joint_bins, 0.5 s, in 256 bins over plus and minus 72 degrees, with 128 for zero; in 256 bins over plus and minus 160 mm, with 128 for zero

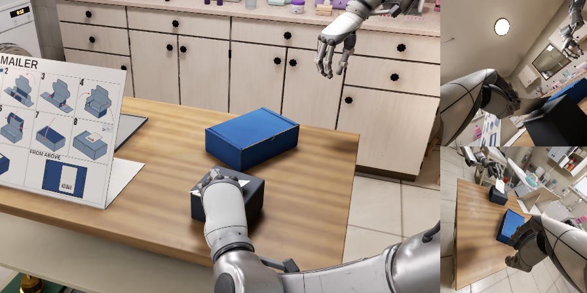R joints 75 84 -108 125 45 -19 40, 545 -291 988, 0 0 -100, 71 70 0, 22, tips 15 31 134, 26 69 135, 6 70 136, -11 43 72. L joints 44 49 -86 62 44 62 25, 700 234 923, 47 -76 -46, -24 39 -89, 0, tips 18 -48 132, 26 -59 136, 7 -58 134, -11 -45 62. Torso joints 821. Base. Camera 505 858 1410, 25 -82 -51, -95 -30 1

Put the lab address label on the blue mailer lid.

128 128 128 128 128 128 128 55 128 128 128 128 128 128 128 128 128 128 128 128 132 141 131 150 131 117 126 0 128 128 128 128 128 128 128 128 128 128 127 127 128 128 128 128
